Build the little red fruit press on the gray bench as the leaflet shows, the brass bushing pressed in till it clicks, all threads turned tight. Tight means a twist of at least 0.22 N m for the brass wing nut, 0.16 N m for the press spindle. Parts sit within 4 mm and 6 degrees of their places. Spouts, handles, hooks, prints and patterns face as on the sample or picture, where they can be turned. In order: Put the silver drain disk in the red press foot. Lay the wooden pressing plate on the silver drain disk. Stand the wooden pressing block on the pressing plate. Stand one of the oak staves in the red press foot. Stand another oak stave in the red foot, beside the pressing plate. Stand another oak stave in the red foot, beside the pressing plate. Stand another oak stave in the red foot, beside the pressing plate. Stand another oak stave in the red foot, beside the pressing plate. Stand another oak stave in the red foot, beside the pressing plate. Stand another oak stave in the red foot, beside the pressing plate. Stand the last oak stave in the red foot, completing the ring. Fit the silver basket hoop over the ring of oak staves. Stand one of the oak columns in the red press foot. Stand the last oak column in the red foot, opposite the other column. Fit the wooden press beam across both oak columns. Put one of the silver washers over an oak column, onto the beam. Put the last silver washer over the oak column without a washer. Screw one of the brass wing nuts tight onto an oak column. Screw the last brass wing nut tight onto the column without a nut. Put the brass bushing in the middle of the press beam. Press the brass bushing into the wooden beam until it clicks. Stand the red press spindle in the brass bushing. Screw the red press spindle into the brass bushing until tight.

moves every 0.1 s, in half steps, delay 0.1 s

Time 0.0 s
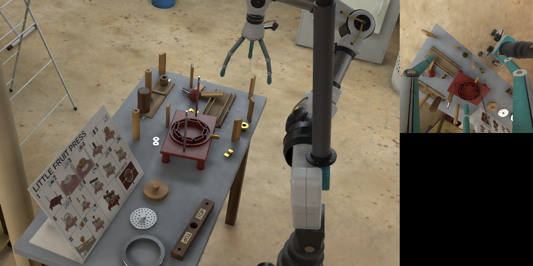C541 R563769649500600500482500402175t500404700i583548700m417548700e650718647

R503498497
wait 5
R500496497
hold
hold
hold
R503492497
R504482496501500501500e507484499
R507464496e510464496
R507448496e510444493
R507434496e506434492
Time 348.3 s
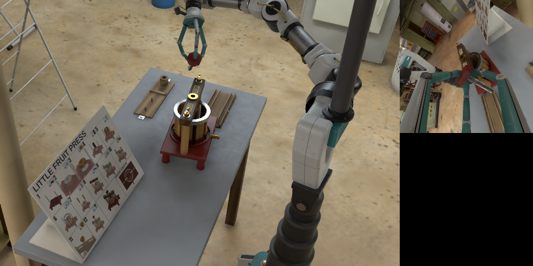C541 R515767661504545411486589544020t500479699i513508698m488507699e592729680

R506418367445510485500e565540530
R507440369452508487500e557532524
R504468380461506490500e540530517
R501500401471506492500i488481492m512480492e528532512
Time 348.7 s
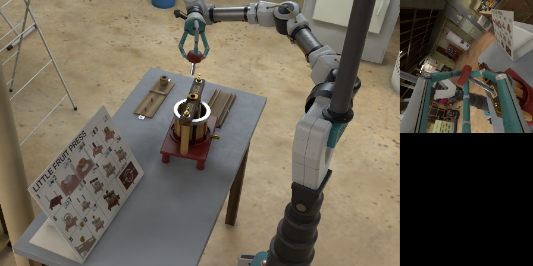C541 R515753640502516401496599516020t500479699i513508699m488507698e602734684

R502530428475504493500e515540508
R502548452482504495500e507540505
R503552473486502497500
R501540486
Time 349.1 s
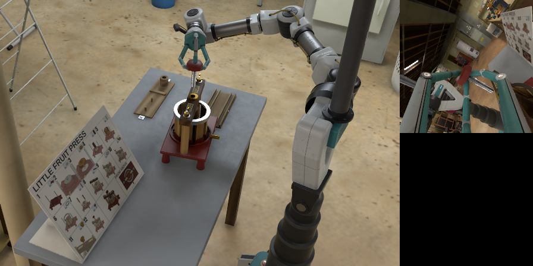C541 R515758629500502400500600502020t500479699i513507698m488507698e604740685

R502524493
hold
R502502496
hold
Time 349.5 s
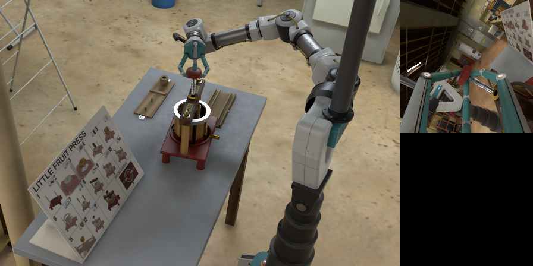C541 R515762628499500400500600500020t500479699i513507698m488507698e604742685

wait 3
R503498497
R504502499499500501500
R504508499497500503500
R506510500496500504500
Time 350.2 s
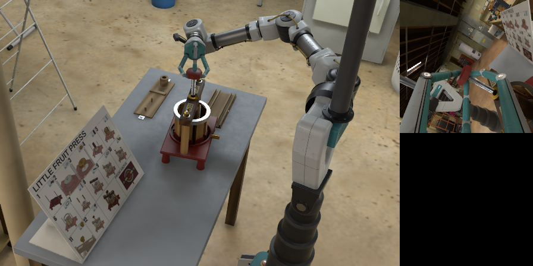C541 R515762628499500400500600500020t500479699i513507698m488507698e604743685

R504512499
R503512497
R502512496
R502510496
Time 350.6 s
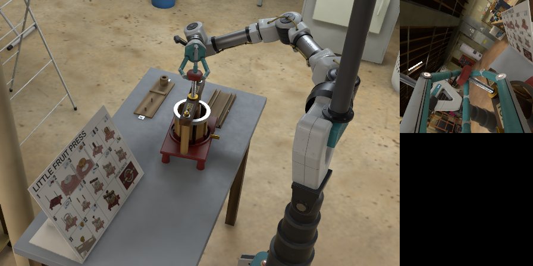C541 R516765628499498400498600498020t500479699i513507698m488507698e604745685

hold
hold
R502496496
hold
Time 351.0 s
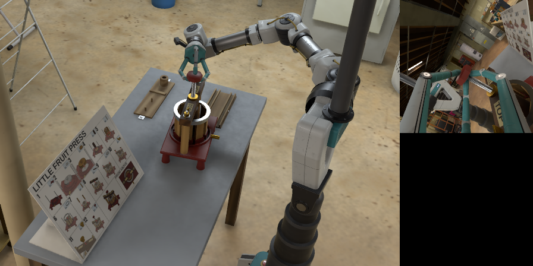C541 R516766628499498400498600498021t500479699i513507698m488507699e604745685

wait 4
Rt500521493i489488495m512488495
Rt500509497i496494498m504493498
Rt500499500i501500500m499500500
Ri501500500m499500500
Rt500498500i501500500m498500500
Rt500498500i502500500m498500500
Rt500497500i503501500m497500500
Rt500498500i503500500m497500500
Rt500501500
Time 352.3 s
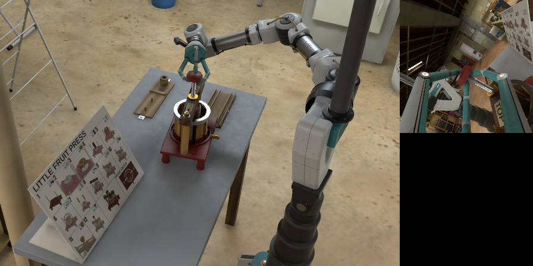C541 R516766628500498400498600498028t500474699i516509699m485508699e604745685

hold
Ri501500500m499500500
R501496510t500494500i508505500m491506500
R500492527t500488500i513509500m485510500
R499490547t500484501i517511501m482511501
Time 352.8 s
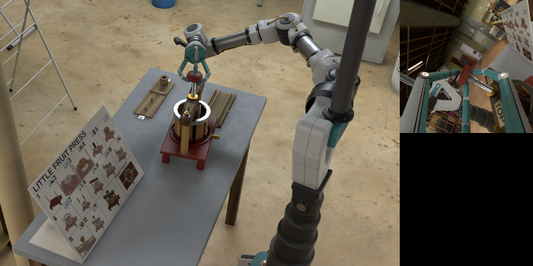C541 R516766629500498400498600498038t500472699i522512699m479511699e603745685

R499488558501500501500t500488501i513508501m487508501
R499484550510500499500t500493500
R500478530521500494500
R502464509543502488500e508432500
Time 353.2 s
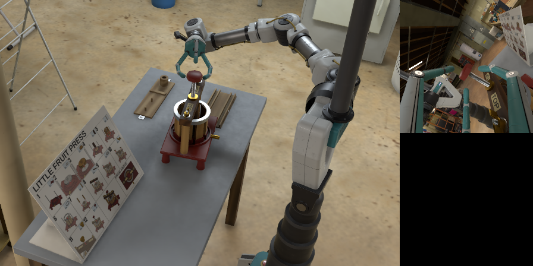C541 R515764638499501400498600501072t500457700i537521700m463521700e602744685

R502452493564504481500e514398498
R502442479586508475500e517362489
R501440466602512472500e518340475
R502442452613518472500e514344465
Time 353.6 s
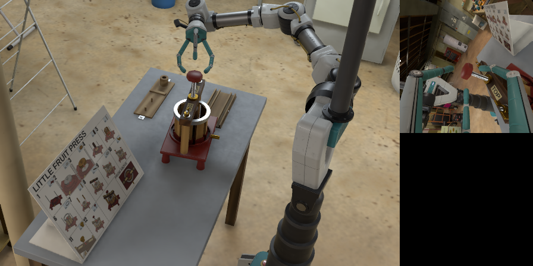C541 R515759638499536407510593536073t500457699i537521700m463521700e605724684

R500450443619524475500e504342448
R501462439617528479500e493354436
R500476438615530484500e478358420
R500488443602530490500e471372412
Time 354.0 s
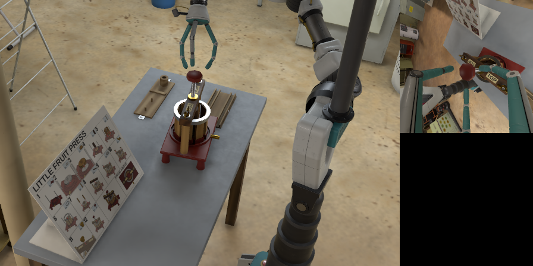C541 R516755632500586449530549582073t500457699i537521700m463521700e604698674

R499498452588526495500
R500508467564520498500
R502518479540512499500
R502530490521506499500
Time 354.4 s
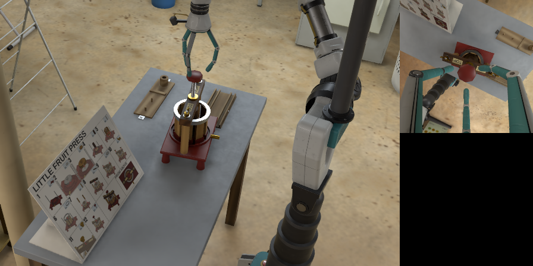C541 R515757627500600497544503590073t500457699i537521700m463521700e599683661

R502536496
R503528497e492522515
R502516496e494526520
Re496522517
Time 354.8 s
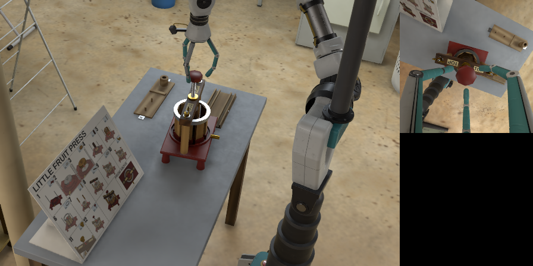C541 R516762627500600501545499590073t500457699i537521700m463521700e598684661

hold
R502498496
hold
hold
Rt500504500i496498500m504498500
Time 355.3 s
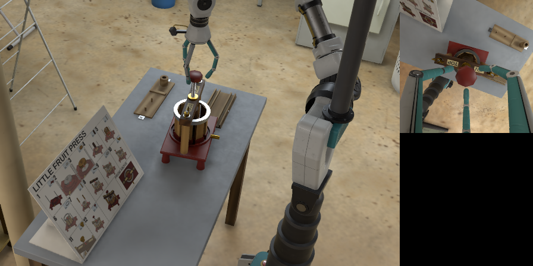C541 R515762627500600500544500590073t500457699i537521700m463521700e597686662

R502500496500502500500t500505500i495498500m505498500
R502500493500504500500t500505500i495497500m505497500
R503498494500508500500t500505500i495497500m505497500
R502498496500510500500t500505500i495497500m505497500
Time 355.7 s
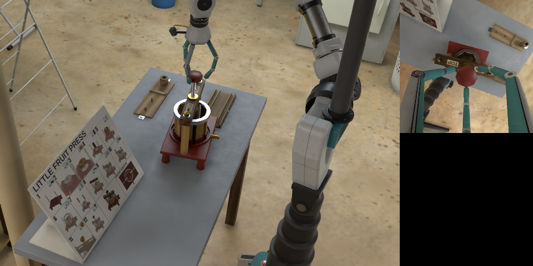C541 R516763627500600500546500589061t500463699i532518700m468518700e597685662

R500498497500518500500t500505500i495497500m505497500
R500498497500556500500t500505500i495497500m505497500
R502498496500596500500t500505500i499500500m505497500e503496497
R502498496500628500500t500504499i494498498m506496498
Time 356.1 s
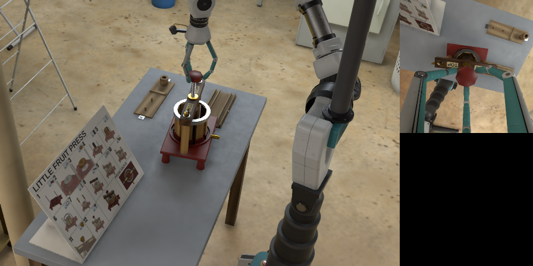C541 R516763627500600500568500573053t500467700i530516700m472517700e598684661

R502500496500642500500t500510497i484493495m514491495e503502503
R500500497500648500500t500517495i475488492m521486492e501504504
R502498496501648501500t500518495i475488492m523485492e503504506
R502498496501648501500i475488493e501506507
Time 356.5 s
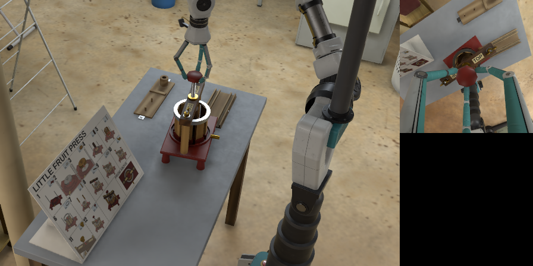C541 R515763627500600500600500500050t500469699i528515699m474516699e598684661

R502498496501648501500
R502498496500648500500e501506507
R502498496500648500500i476489493e501504504
R502498496500648500500e501508507
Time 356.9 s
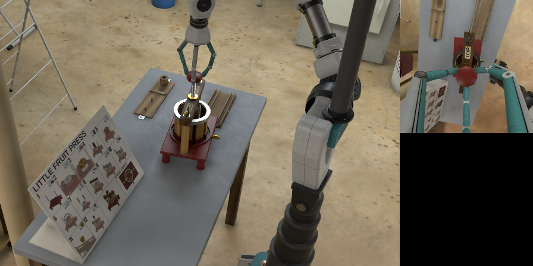C541 R515763627500600500567500426050t500468699i528515699m473515699e598684661

R502498496500648500500e503502503
R502498496501648501500e503502503
R502498496501648501500e501504504
R502498496500648500500
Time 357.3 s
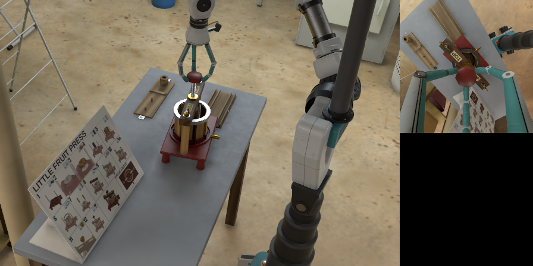C541 R515764627500600500489500401050t500468699i528515699m473515699e598684661

R502498496500650500500t500513497i482491496m518490495
R502498496500650500500t500504499i494497499m506496499
R503498494500642500500t500499500i501500500m499500500
R502498496500600500500t500499500i501501500m499500500
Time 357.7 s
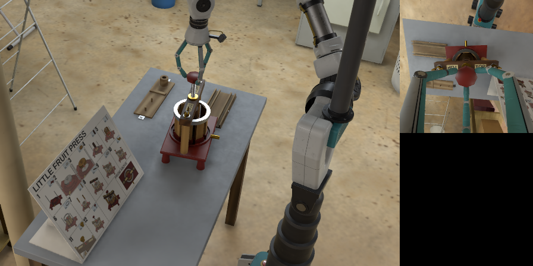C541 R515764627500600500418500443052t500467699i528516699m472516700e598680658

R502498496500556500500t500498500i502501500m499501500
Rt500498500i502502500m499500500
Rt500496500i504502500m497501500
Rt500498500
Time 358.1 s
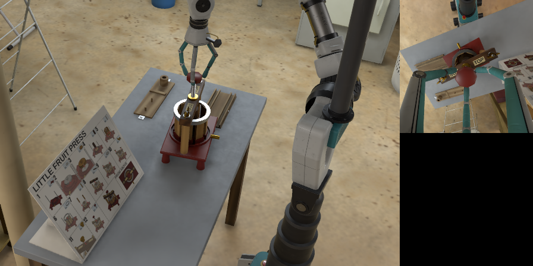C541 R516764627500600500407500464058t500464699i531517699m469518700e599679656

Ri502501500
R501498499501472501500t500499500i501501500m498501499
R500498497500426500500
R500498497500382500500t500499501m499501500
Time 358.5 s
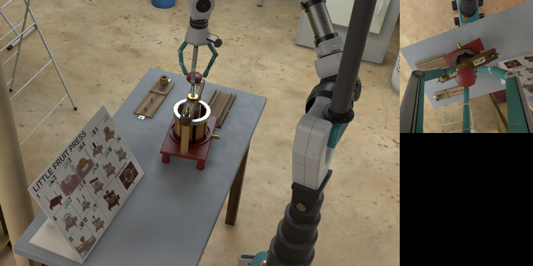C541 R516764627500600500413500451062t500463699i533518699m467519699e599680658

R500498497500356500500t500499501
R501498499500348500500
R502498496500344500500
R502498496501344499500e490538525
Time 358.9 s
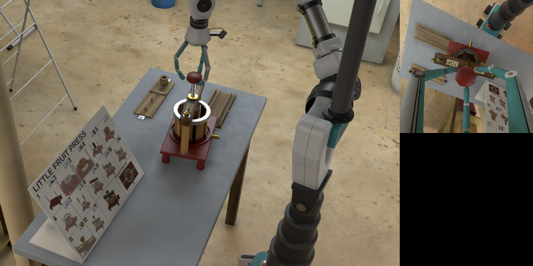C541 R516764627500600500478500402064t500462700i533519699m466520700e597687663

R500498497501344499500
R500496497501344499500
R500496497500344500500
R502498496500344500500e492538521
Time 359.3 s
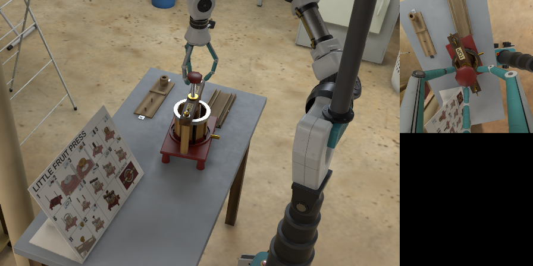C541 R516764627500600500562500422064t500462700i533519699m466520700e595693667

R500498497500344500500
R502498496500344500500
R500498497500344500500e492532515
R501498499500344500500
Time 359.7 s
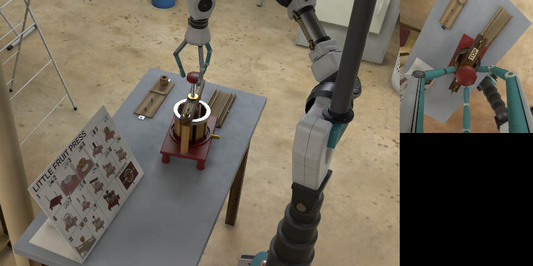C541 R516764627500600500600500499064t500462700i533519699m466520700e593699669

R503498497500344500500
R502498496501344501500
R502498496501344501500e491530511
R500498497500344500500
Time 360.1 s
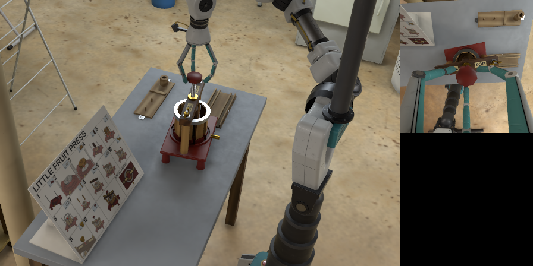C541 R516764627500600500563500578064t500462700i533519699m466520700e592704671

R502498496501344499500
R500498497501344499500e490526507
R500498497501344499500
R502498496500344500500
